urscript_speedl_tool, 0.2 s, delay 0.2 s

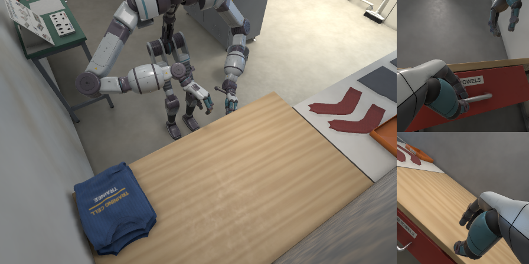R 32 1056 876, 22 95 -21, 69 -31 -65, 40, tips 21 28 153, 30 88 155, 6 88 155. L 198 1279 998, -17 53 -83, -34 76 55, 4, tips 22 -46 153, 29 -71 154, 6 -70 154. Base. Camera 1971, 0 83 56, 100 0 0

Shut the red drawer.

speedl(in_tool([0.000, 0.000, 0.000, 0.00, 0.00, 0.00]), a=5) # right
rq_move(169) # right
set_thumb([0.000, 0.000, 0.000]) # right
set_index([0.000, 0.000, 0.000]) # right
set_middle([0.000, 0.000, 0.000]) # right
speedl(in_tool([-0.011, -0.015, 0.014, 0.00, 0.00, 0.00]), a=5) # left
rq_move(255) # left
set_thumb([0.000, 0.000, 0.000]) # left
set_index([0.000, 0.000, 0.000]) # left
set_middle([0.000, 0.000, 0.000]) # left
set_base([0.000, 0.000, 0.00])
